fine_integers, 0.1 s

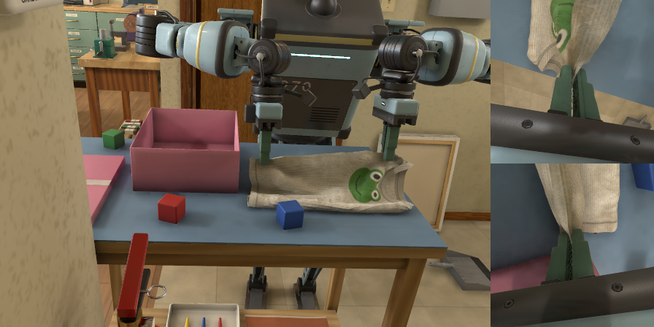R 560 -153 75, 18 2 -98, 98 8 18, 3. L 549 109 97, 16 2 -99, -98 -8 -16, 4. Base. Camera 1342 -193 434, -90 0 -43, -3 100 5
55981,-15267,7490,20356,22161,2072,343,54858,10864,9698,-22216,20400,-1654,429,0,0,0

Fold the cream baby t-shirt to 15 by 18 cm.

55406,-15420,6730,20126,21922,2567,339,53881,10779,8547,-21957,20162,-2107,0,-15,-9,0
